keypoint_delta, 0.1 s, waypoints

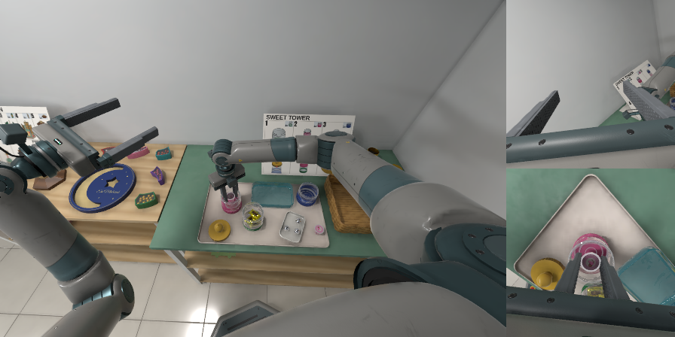R -95 704 454, 0 100 0, 83 0 55, 36. L -299 286 414, 54 7 84, 81 24 -54, 128. Camera 1582, 0 76 66, 100 0 0

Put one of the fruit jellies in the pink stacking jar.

R500509500504501503496501498 L500500500500500501500500501
